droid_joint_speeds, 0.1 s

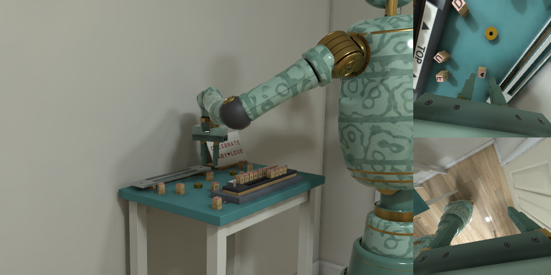R joints 42 88 -10 115 162 -151 90, 339 -457 342, 0 0 -100, 0 -100 0, 110. L joints 49 45 -46 88 97 -116 6, 498 329 66, 0 0 -100, 88 47 0, 30. Torso joints 347. Base. Camera -804 1380 438, 77 -61 -17, -62 -78 1

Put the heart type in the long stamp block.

[0.03, -0.01, -0.02, 0.00, 0.02, -0.03, 0.03, 0.00, -0.04, -0.02, 0.01, -0.05, -0.07, 0.07, -0.07, 0.73, 0.000, 0.000, 0.000, 0.00]
